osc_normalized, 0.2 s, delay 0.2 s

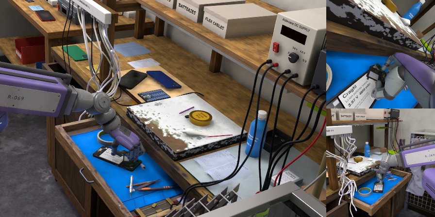R 469 359 20, -2 0 -100, 100 8 -2, 16, tips 17 22 105, 17 71 105, 7 36 86, -9 31 78, -19 32 70. Camera 773 -899 934, -14 87 -48, 97 21 10

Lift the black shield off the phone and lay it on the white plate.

[0.002, -0.006, -0.024, 0.021, -0.004, -0.103, 0.60, 0.000, 0.000, 0.000, 0.001, -0.008, 0.000, 0.000, 0.000, 0.000, 0.000, 0.000, 0.000, 0.000, 0.000, 0.000]
